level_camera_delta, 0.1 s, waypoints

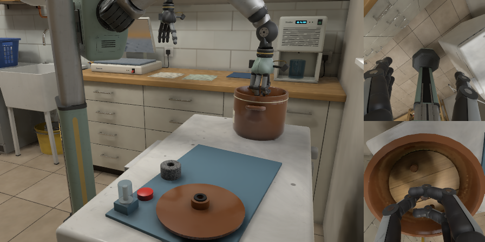R 301 268 1081, -1 100 0, -63 -1 -77, 14, tips 0 -17 145, 23 -16 120, 0 15 144, -23 -16 120. L -67 90 1563, 0 100 0, 44 0 -90, 126, tips 0 76 145, 23 -74 147, 0 -74 147, -23 -74 147. Base. Camera 1269, 0 32 95, 100 0 0

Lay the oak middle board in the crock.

R500496500499500499530t500484499i500541526m500516503r500541526 L500500500500500500500 B500500501
